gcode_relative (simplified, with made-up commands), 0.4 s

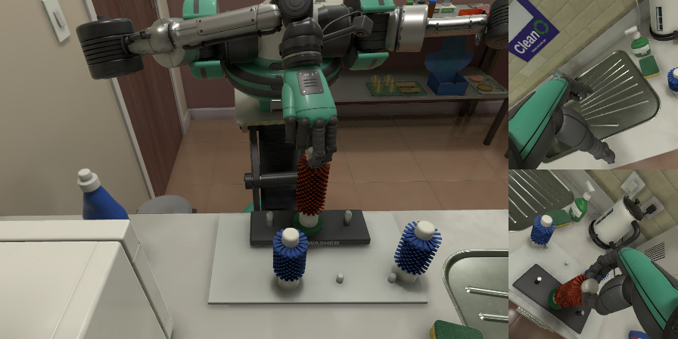R 475 -5 210, 0 0 -100, 100 8 -1, 20, tips 15 29 125, 24 64 125, 6 64 125, -10 41 60, -21 41 54. L 518 354 322, 0 0 -100, -100 0 0, 96, tips 15 12 123, 21 -106 124, 4 -106 125, -13 -107 122, -28 -104 102. Camera 909 -119 546, -76 2 -64, 6 100 -4

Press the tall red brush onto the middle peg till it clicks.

T1 G91 G1 X0.0 Y0.0 Z0.0 A0.0 B0.0 C0.0 S23.4
T1 M100 (thumb) 0.1 -8.4 1.9
T1 M100 (index) -0.1 3.8 0.4
T1 M100 (middle) 0.0 4.2 1.1
